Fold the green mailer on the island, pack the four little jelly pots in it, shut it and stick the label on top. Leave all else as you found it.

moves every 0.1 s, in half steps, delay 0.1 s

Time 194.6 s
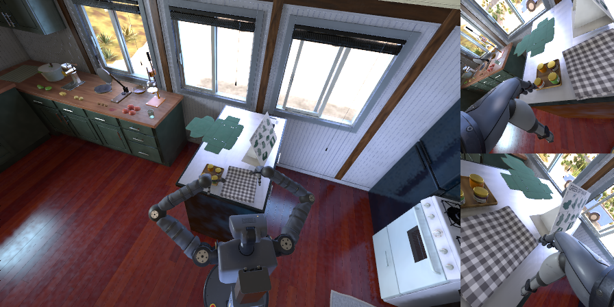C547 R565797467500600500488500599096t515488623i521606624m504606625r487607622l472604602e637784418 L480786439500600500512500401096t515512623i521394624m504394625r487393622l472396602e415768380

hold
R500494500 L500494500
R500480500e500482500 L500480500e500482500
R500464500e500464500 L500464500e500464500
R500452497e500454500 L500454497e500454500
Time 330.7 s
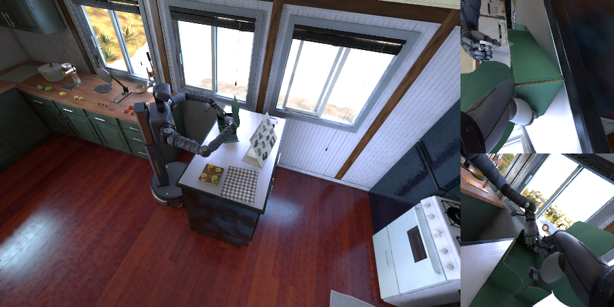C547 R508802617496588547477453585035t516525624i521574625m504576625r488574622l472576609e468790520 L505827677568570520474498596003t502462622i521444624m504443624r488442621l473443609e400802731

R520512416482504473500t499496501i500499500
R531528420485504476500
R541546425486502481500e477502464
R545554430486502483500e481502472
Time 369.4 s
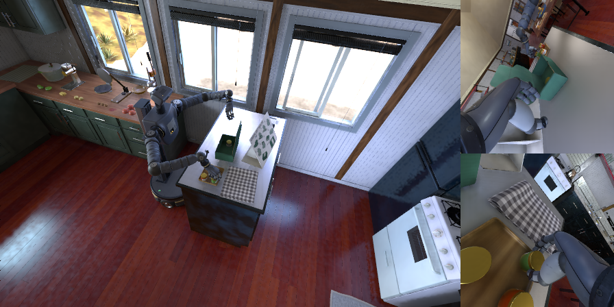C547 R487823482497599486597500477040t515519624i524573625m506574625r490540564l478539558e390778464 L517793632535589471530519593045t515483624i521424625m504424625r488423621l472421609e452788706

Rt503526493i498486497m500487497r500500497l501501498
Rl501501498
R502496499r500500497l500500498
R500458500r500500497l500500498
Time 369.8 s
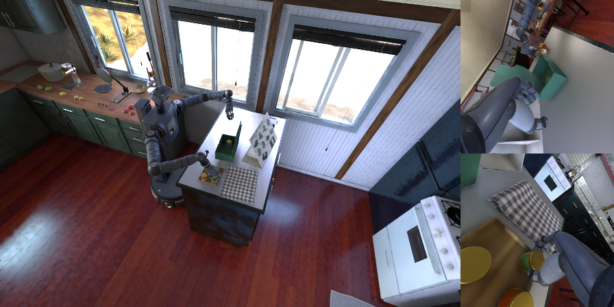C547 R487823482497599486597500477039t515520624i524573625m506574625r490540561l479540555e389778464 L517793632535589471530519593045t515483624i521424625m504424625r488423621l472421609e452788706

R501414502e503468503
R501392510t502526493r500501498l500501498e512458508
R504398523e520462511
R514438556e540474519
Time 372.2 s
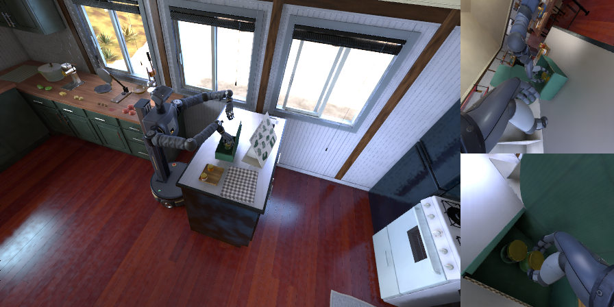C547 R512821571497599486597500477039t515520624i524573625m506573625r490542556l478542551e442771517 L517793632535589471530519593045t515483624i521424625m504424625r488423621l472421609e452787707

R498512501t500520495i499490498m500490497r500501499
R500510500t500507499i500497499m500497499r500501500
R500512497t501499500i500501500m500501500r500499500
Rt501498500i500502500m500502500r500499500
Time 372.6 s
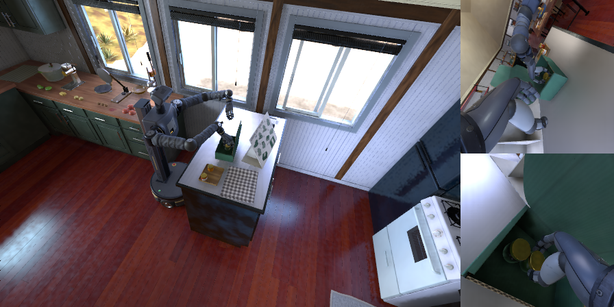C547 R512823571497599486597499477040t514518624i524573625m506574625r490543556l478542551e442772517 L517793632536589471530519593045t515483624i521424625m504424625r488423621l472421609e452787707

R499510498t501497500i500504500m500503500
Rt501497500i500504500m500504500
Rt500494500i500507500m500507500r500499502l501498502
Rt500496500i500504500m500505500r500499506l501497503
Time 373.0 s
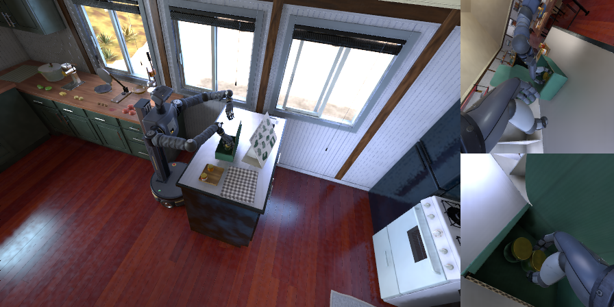C547 R512825571497599486597500477048t515515624i524578625m506578625r490541556l478542551e442772517 L517793632535589471530519593045t515483624i521424625m504424625r488423621l472421609e452788707

Rr500499505l500498505
Rl500499504
R500498500r500500502
R500494500r500500502l501500502
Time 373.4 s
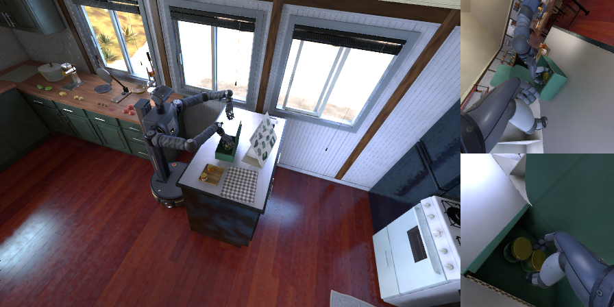C547 R512825571497599486597500477055t515512624i524581625m506582625r490540562l478539556e442772517 L517793632535589471530519593045t515483624i521424625m504424625r488423621l472421609e452788706

R500466500r500500502
R500428500t500499500i500502500m500501500r500500502l501500502
R499404498t500496500i500505500m500504500r500500502
R496398498r500500502e490448504
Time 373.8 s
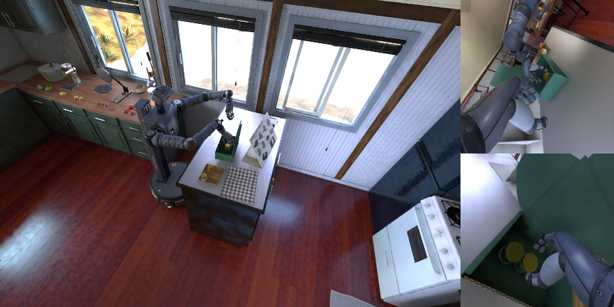C547 R512814571497599486597500477056t515511624i524582625m506582625r490540564l479539559e442769517 L517793632535589471530519593045t515483624i521424625m504424625r488423621l472421609e452788706

R484426472e482458476
R466464437e471478438
R454492413
R452504407
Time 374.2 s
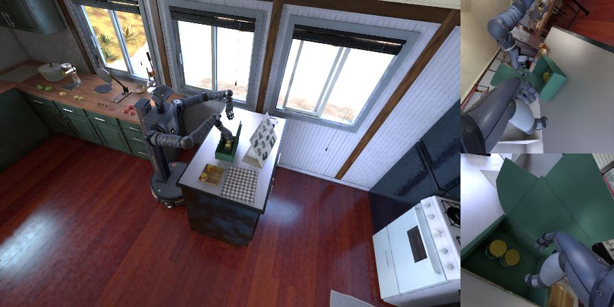C547 R507801562497599486597499477063t515508624i524586625m506586625r490540566l479539559e438761511 L517793632535589471530519593045t515483624i521424625m504424625r488423621l472421609e452787707

R450508408
R450508411
R451508413e438508422
R451508410e433504428
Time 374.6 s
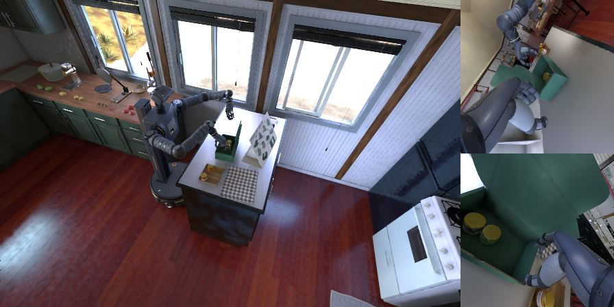C547 R496803542497599486597499477063t515508624i524586625m506586625r490540566l479539559e427763491 L517793632535589471530519593045t515483624i521424625m504424625r488423621l472421609e452788706

R451506410
R451508410
R451508410
R451508410
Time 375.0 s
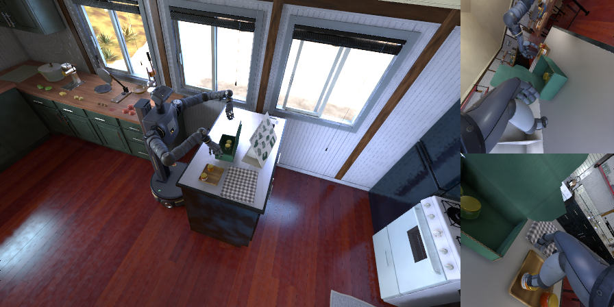C547 R485804522497599486597499477063t515508624i524586625m506586625r490540566l479539559e411766476 L517793632535589471530519593045t515483624i521424625m504424625r488423621l472421609e452787707

R451506410
R450506411e414516461
R451508413e410514466
R454508413
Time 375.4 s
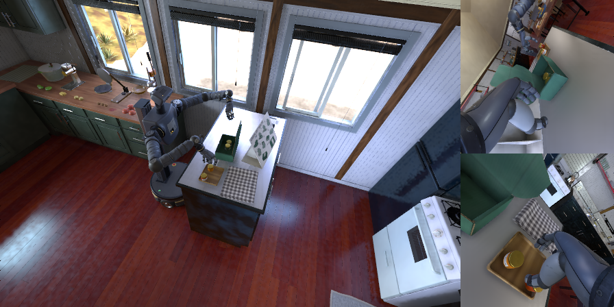C547 R475806502497599486597500477063t515508624i524586625m506586625r490540566l479539559e392770465 L517793632535589471530519593045t515483624i521424625m504424625r488423621l472421609e452788707

R459506422
R465504435
R478504459
R491502484
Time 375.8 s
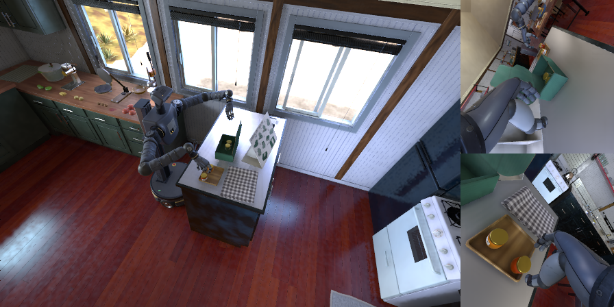C547 R466807487497599486597500477063t515508624i524586625m506586625r490540566l479539559e375774461 L517793632535589471530519593045t515483624i521424625m504424625r488423621l472421609e452788706

hold
hold
hold
hold
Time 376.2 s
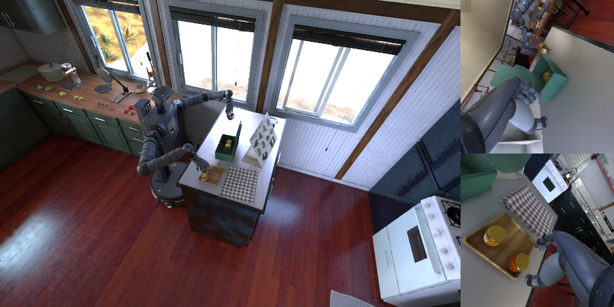C547 R466808486497599486597500477063t515508624i524586625m506586625r490540566l479539559e373775460 L517793632535589471530519593045t515483624i521424625m504424625r488423621l472421609e452788706

R500530503
R498560507
R500564506
R500548503t500503500i500497500m500497500
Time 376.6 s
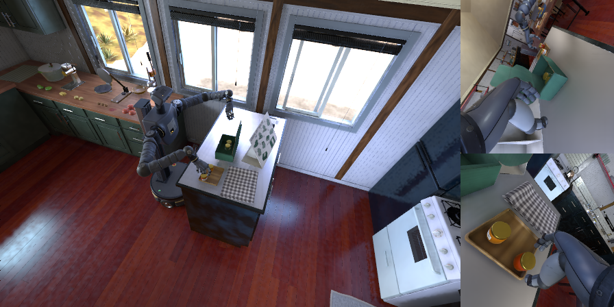C547 R465816487497599486597500477063t515508624i524586625m506586625r490540566l479539559e373777460 L517793632535589471530519593045t515483624i521424625m504424625r488423621l472421609e452788706

R500532500t500508500i499496500
R500520500t500504500
R498510501t500510500i500490500m500490500
R500504500t500511500i500488500m500488500
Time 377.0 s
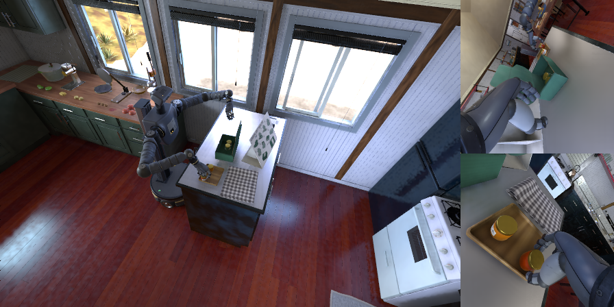C547 R466822487497599486597500477054t515513624i523582625m506583625r490540566l479539559e372779460 L517793632535589471530519593045t515483624i521424625m504424625r488423621l472421609e452788706

R500502500t500511500i500488500m500488500
R500502500t500502500i500499500m500499500
R500504500t501512497i499496499m500497498r500500498l500501498
R500506500t502523495i499492498m500492497r500500497l500500497
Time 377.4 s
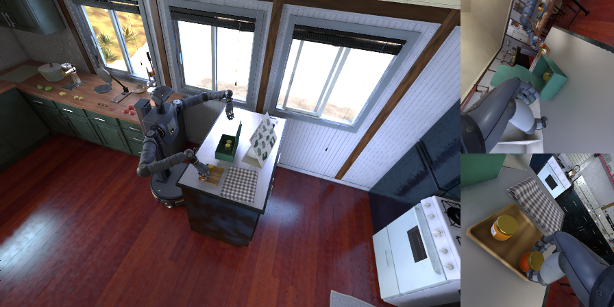C547 R466822487497599486597500477041t515518625i524574626m506575626r490540566l479539559e372779460 L517793632535589471530519593045t515483624i521424625m504424625r488423621l472421609e452788706

Rt502524494i499490498m500490497l501500497
R500504500t503526493i499486497m500487496r500500497l501501497
Rr500500497l501501498
Rl500500498
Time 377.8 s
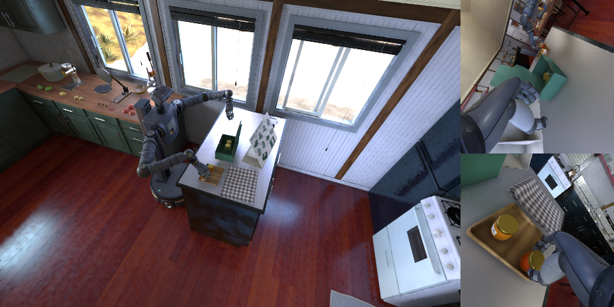C547 R466823487497599486597500477039t515521624i524574625m507574625r490540562l479540555e372779460 L517793632535589471530519593045t515483624i521424625m504424625r488423621l472421609e452788706

R500496500r500500497l500500498
R500458500e501482502
R501412502
R504390510500502500500r500501498l500501498
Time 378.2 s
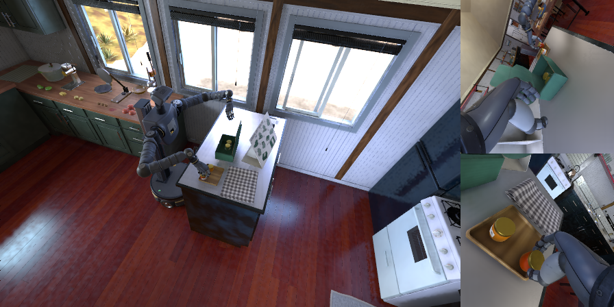C547 R466817486497599486597500477039t515521624i524574625m507574625r490540559l479540553e372777460 L517793631535589471530518593045t515483624i521424625m504424625r488423621l472421609e452788706

R512400524500504500500
R533440553500506500500
R549480582500506500500m499487497r500501499l500501499
R558498595500506500500e601474534
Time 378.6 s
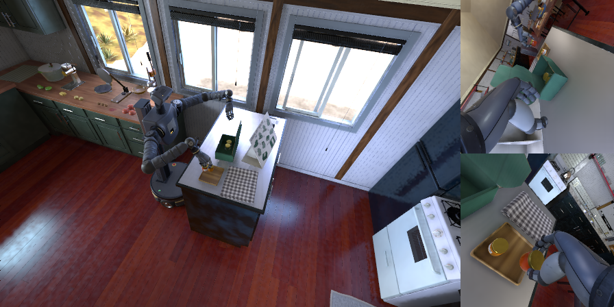C547 R470800495497599487596500473039t515521624i524574625m507574625r490541557l478541551e381771462 L517793632536589471530518593045t515483624i521424625m504424625r488423621l472421609e452788706

R560500597500506500500e600470543
R557498596499506498500r499501499e600474551
R555498595499506498500e595478558
R555500595500506500500e590482565
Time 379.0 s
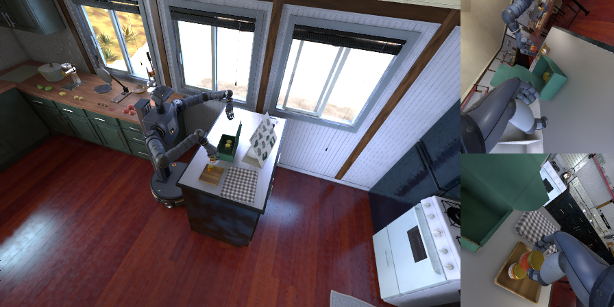C547 R483800516496599486595500469038t516521624i524574625m506574625r490542556l478542551e403765471 L517793632535589471530518593045t515483624i521424625m504424625r488423621l472421609e452787707

R558500595500506500500e586484572
R557498596500506500500e581484578
R555498595502506499500e575488583
R555498595502506499500e567492587
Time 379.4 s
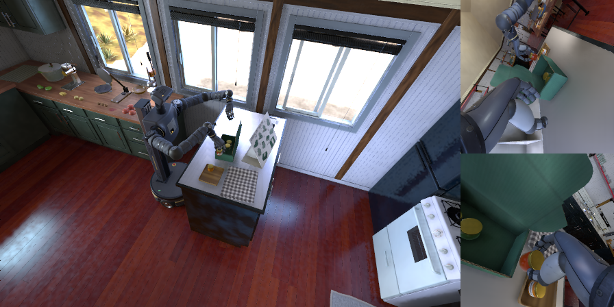C547 R496800537495599487593500465038t516521624i524574625m506574625r490542556l478542551e422762487 L517793632535589471530518593045t515483624i521424625m504424625r488423621l472421609e452788706

R556504592499506498500e561494592
R549524582499504498500
R538552565502504499500
R520578536502502499500
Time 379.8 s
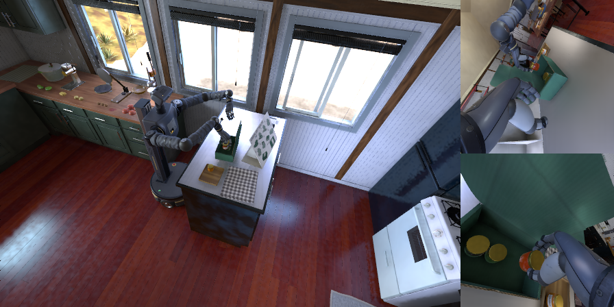C547 R507804556494599487592500461038t516521624i524574625m506574625r490542556l478542551e436761506 L517793632535589471530519593045t515483624i521424625m504424625r488423621l472421609e452787706

R505588509
R499576496
R499554496e502522496
R500530500
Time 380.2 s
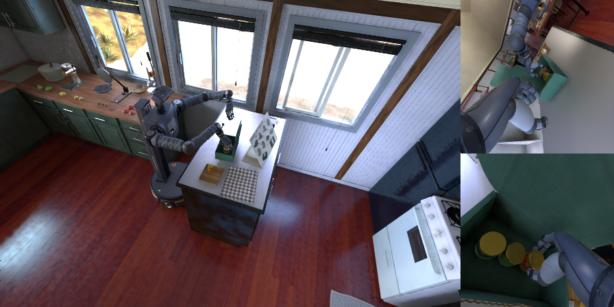C547 R509821558494599487592500460038t516521624i524574625m506574625r490542556l478542551e439771510 L517793632535589471530518593045t515483624i521424625m504424625r488423621l472421609e452787707

R498512501t501519496i498490498m500491497r500501500
R497510500t501507499i499497499m500497499r500501500
R499512498t501499500i500501500m500501500r500499500
Rt501498500i501502500m500502500r500499500
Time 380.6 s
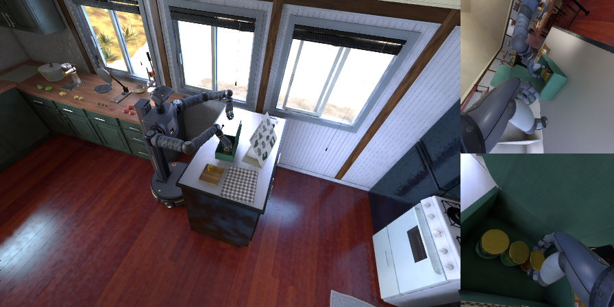C547 R509823559495599487592499460040t515520624i524575625m506575625r490543556l478542551e439771510 L517793632536589471530519593045t515483624i521424625m504424625r488423621l472421609e452788706

Rt501497500i501503500m500503500
Rt501496500i500504500m500504500
Rt500493500i500506500m500506500r500500503l500499504
Ri499504500m500504500r500499504l500499503
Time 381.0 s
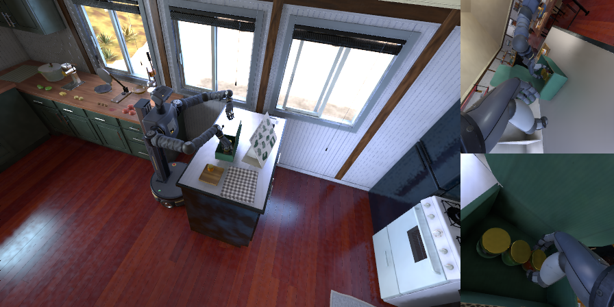C547 R509825559495599487592500460048t516516624i524579625m506579625r490542556l478542551e440772510 L517793632535589471530519593045t515483624i521424625m504424625r488423621l472421609e452788706

Rt499497500r500499507l501498505
R500476500l500500503
R500436500r500499504l500500503
R498408501t500496500i500504500m500504500r500500502l500500502
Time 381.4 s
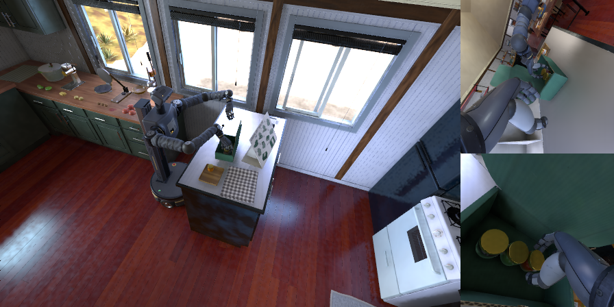C547 R509821558494599487592500460055t515512624i524582625m506582625r490541563l478540556e439771510 L517793632535589471530519593045t515483624i521424625m504424625r488423621l472421609e452788706

R497400500r500500502e494448508
R487420482l501500501e485456489
R469454452l501500501e473474457
R454486429
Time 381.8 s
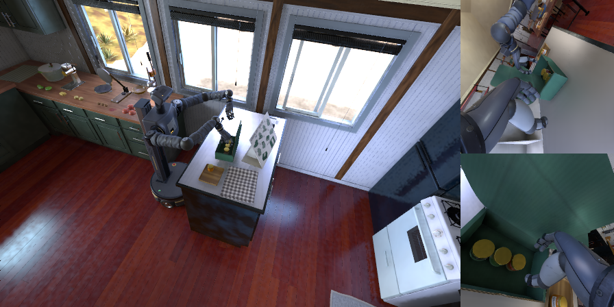C547 R507803556495599487592500460063t515508624i524586625m506586625r490540565l478540558e437762509 L517793632535589471530519593045t515483624i521424625m504424625r488423621l472421609e452787706

R448502418l500499501
R447510417
R448512418
R449514420e439512429
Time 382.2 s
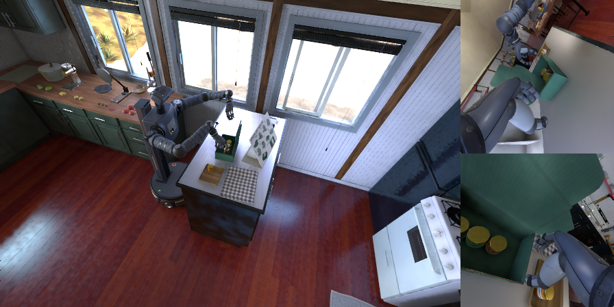C547 R496803538495599487592499460063t515508624i524586625m506586625r490540566l478539559e427762492 L517793632535589471531519593045t515483624i521424625m504424625r488423621l472421609e452788706

R448512418e433508434
R446512419e427508436
R446512419
R453510427
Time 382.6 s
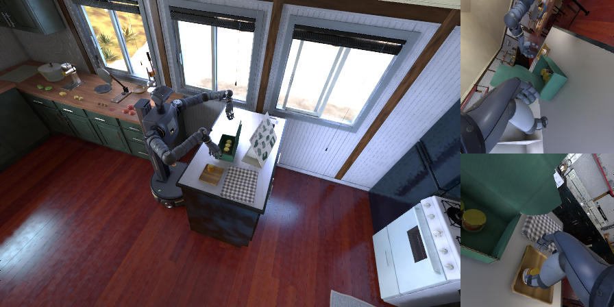C547 R484806521495599487592499460063t515508624i524586625m506586625r490540566l478539559e412765477 L517793632535589471530519593045t515483624i521424625m504424625r488423621l472421609e452788706

R461508439
R473506460
R488502484
hold
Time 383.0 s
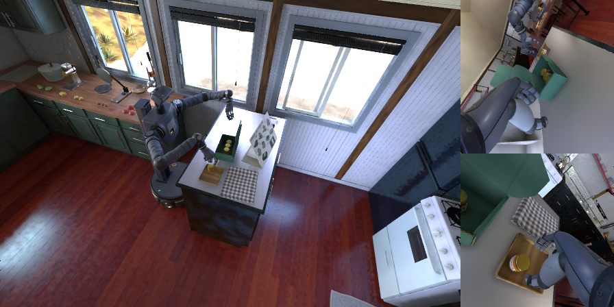C547 R477807509495599487592500460063t515508624i524586625m506586625r490540566l478539559e399768469 L517793632535589471530519593045t515483624i521424625m504424625r488423621l472421609e452788706

R501500502
hold
hold
hold
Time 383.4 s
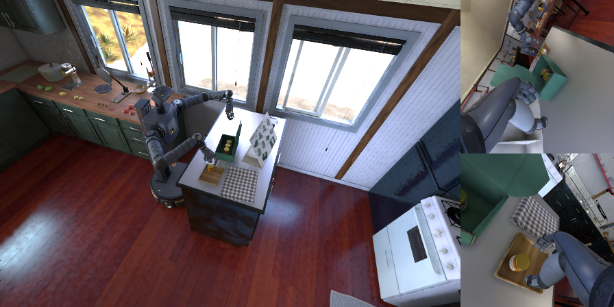C547 R477807509495599487592500460063t515508624i524586625m506586625r490540566l478539559e399768468 L517793632535589471530519593045t515483624i521424625m504424625r488423621l472421609e452787707

R502502499
hold
R500500500
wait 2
R500532503
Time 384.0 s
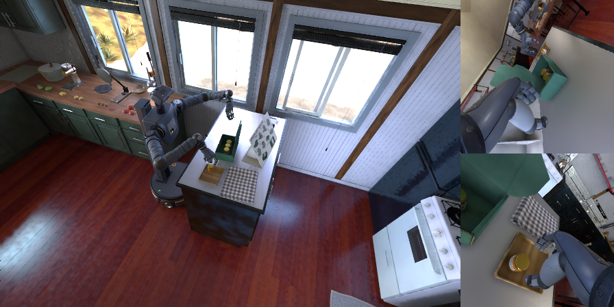C547 R477808509495599487592500460063t515508624i524586625m506586625r490540566l478539559e399769468 L517793632535589471530519593045t515483624i521424625m504424625r488423621l472421609e452787707

R500562506
R500564503
R500548500t500503500i500497500m500497500
R500530500t500508500i500496500
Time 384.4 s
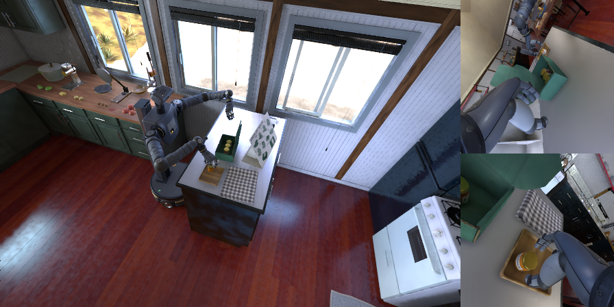C547 R477818510495599487592500460063t515508624i524586625m506586625r490540566l478539559e399773468 L517793632535589471530519593045t515483624i521424625m504424625r488423621l472421609e452787707

R498518501t500504500e500502500
R500508500t500510500i500490500m500490500e501498502
R500504500t500511500i500488500m500488500e500500500
R500504500t500511500i500488500m500488500
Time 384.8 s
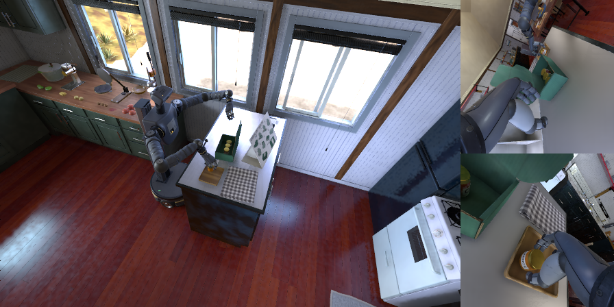C547 R477822510495599487592500460052t515514624i524580625m506581625r490540566l478539559e400774468 L517793632535589471530519593045t515483624i521424625m504424625r488423621l472421609e452787707

Rt500502500i500499500m501500500
R497506500t501512498i499496499m500497499r500500498l501501498
Rt502523495i499491498m500493497r500500497
Rt502524494i499489498m499490497l501501497
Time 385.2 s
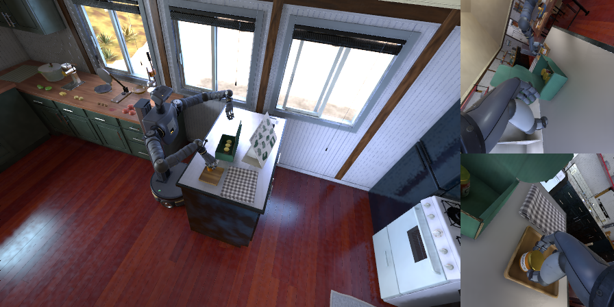C547 R477823510495599487592499460041t515519624i524575626m506575625r490540565l479539559e399774468 L517793632535589471530519593045t515483624i521424625m504424625r488423621l472421609e452787707

Rt503526493i499485497m500487496r500500497
Rr500500497l500500498
Ri498485497l500500498
R502498499r500500497l500500498
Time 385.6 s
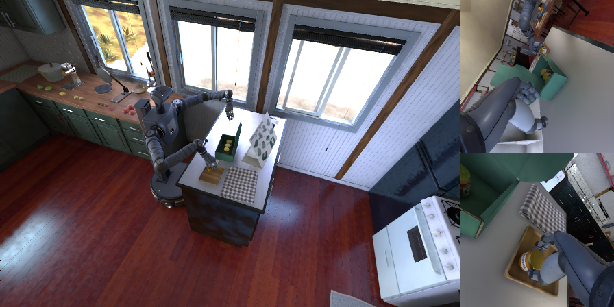C547 R477823510495599487592499460039t515521624i524574625m506574625r490540561l479540555e399774468 L517793632535589471530519593045t515483624i521424625m504424625r488423621l472421609e452787707

R500458500
R501414502500498500500r500501497l500501498
R505392509500490500500e501454507
R513400521500480500500
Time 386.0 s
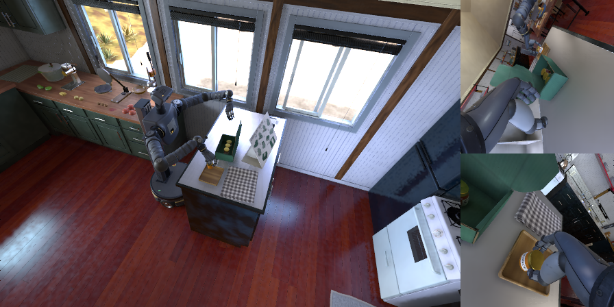C547 R477811510495599487592500462039t515520624i524574625m506574625r490541558l478541553e399771468 L517793632535589471530518593045t515483624i521424625m504424625r488423621l472421609e452787707

R535438547500472500500r500501498l500501498
R557480572500470500500
R569500586500468500500
R570502590499468498500e571494552
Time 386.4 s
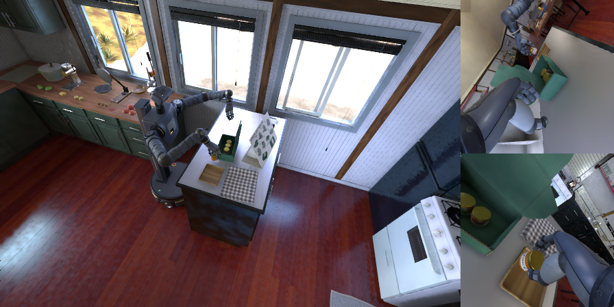C547 R486800522497599486598500481039t515520624i524574625m506574625r490542556l478542551e406765473 L517793632535589471530518593045t515483624i521424625m504424625r488423621l472421609e452787707

R567498590499470498500e565490554
R563502585500472500500e561496556
R556526574502474499500r499501500e552512548
R546554556502480499500
